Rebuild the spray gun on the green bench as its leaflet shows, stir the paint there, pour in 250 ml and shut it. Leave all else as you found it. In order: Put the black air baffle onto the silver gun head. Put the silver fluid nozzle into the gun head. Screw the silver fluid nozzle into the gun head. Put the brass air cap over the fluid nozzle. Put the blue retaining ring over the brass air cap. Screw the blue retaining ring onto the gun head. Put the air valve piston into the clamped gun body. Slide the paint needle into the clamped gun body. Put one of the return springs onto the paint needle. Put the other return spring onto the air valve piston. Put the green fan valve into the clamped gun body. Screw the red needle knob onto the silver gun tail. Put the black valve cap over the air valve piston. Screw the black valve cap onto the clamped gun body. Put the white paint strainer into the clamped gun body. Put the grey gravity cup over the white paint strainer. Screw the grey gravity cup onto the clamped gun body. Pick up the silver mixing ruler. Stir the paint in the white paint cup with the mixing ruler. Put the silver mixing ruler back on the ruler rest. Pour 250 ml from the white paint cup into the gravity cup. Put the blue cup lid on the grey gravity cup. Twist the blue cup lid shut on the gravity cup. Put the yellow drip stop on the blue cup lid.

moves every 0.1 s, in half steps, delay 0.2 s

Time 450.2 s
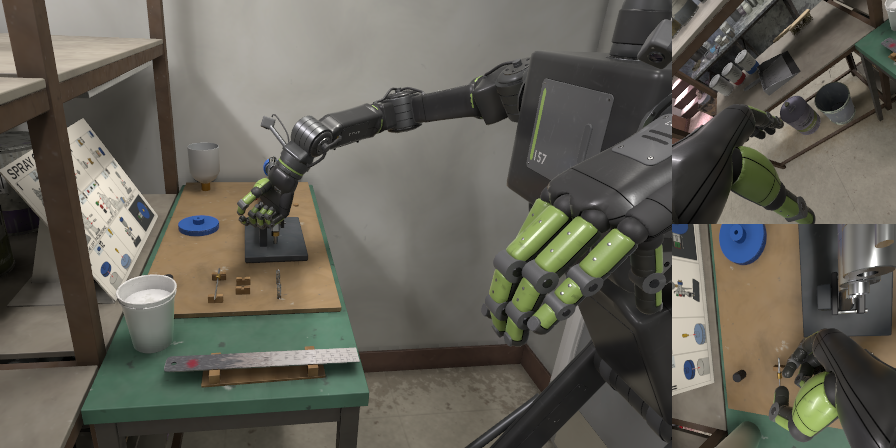C523 R450599483436546438496578562004t518533606i518561608m506543574r490540566l478539559e537553548 L541546329500600500598500517096t515512623i521394624m504394625r487393622l472396602e637511312

R481514488535448511500
R482510491535448511500
R486510493535448511500
R487508496535448511500
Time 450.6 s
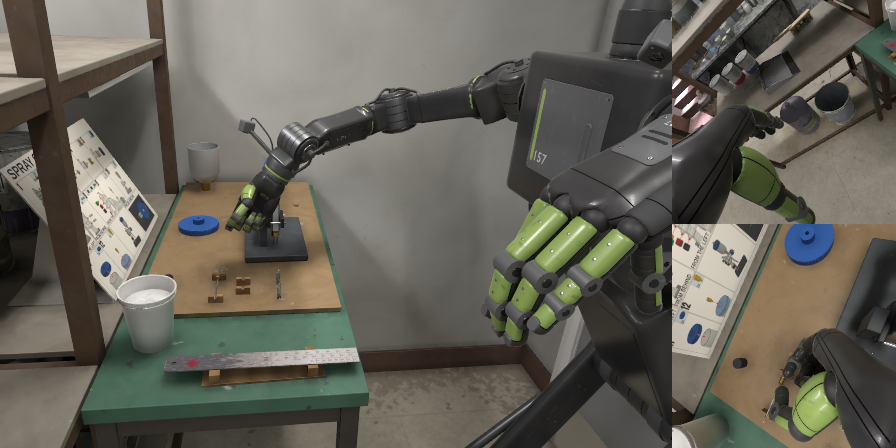C523 R445603479458558430464560572004t518533606i518561608m506543574r490540566l478539559e533553544 L541546329500600500598500517096t515512623i521394624m504394625r487393622l472396602e637511312

R488508496535450511500
R489506499535450511500
R491506500535448511500
R491504500535448511500
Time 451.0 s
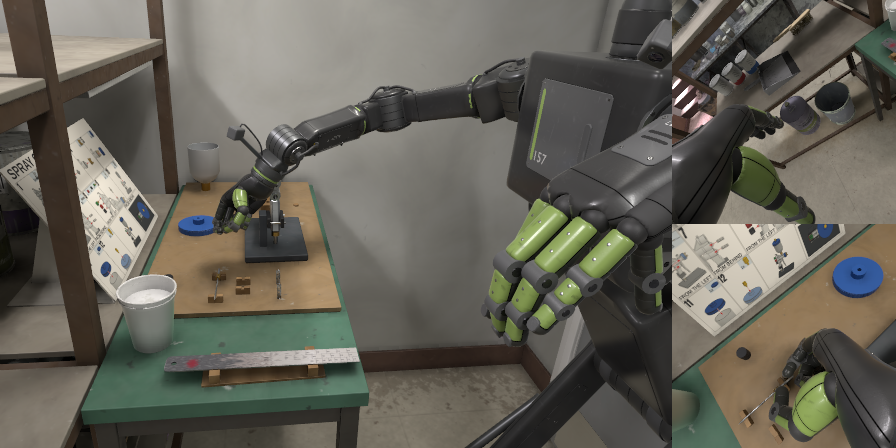C523 R443606478479574435434538564004t518533606i518561608m506543574r490540566l478539559e530551541 L541546329500600500598500517096t515512623i521394624m504394625r487393622l472396602e637511312

R493504501537450511500
R494506504537450511500
R494506504535450511500
R496506504535450511500
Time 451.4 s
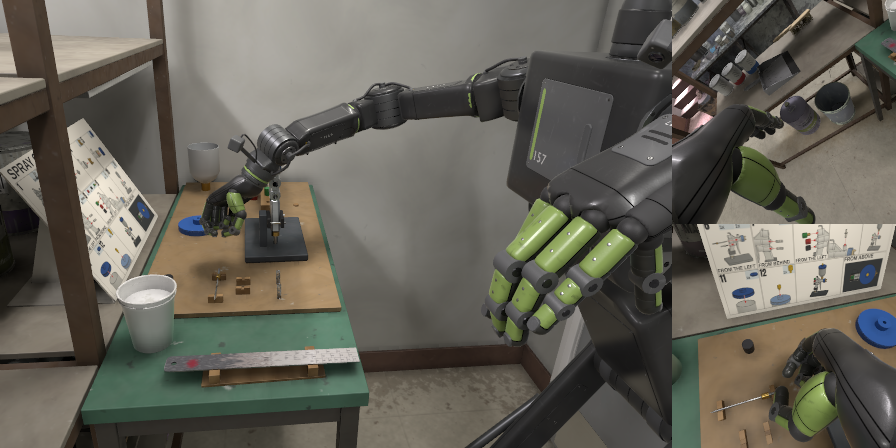C523 R441608479495588452411517542004t518533606i518561608m506543574r490540566l478539559e527549539 L541546329500600500598500517096t515512623i521394624m504394625r487393622l472396602e637511312

R496506507535450511500e486486488
R499510506535452511500e487488489
R498510504529460510500e491492491
R499512502523470507500
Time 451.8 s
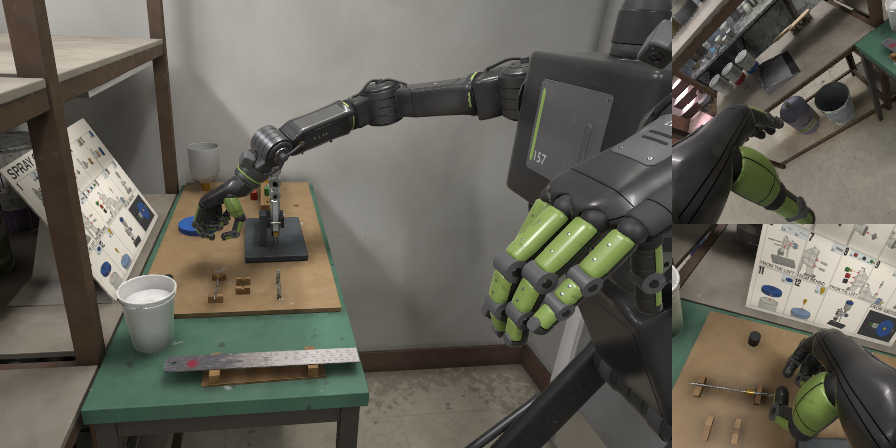C523 R440610481502597476400504509004t518533606i518561608m506543574r490540566l478539559e524547537 L541546329500600500598500517096t515512623i521394624m504394625r487393622l472396602e637511312

R501516503516480504500
R502518501510486503500
hold
hold
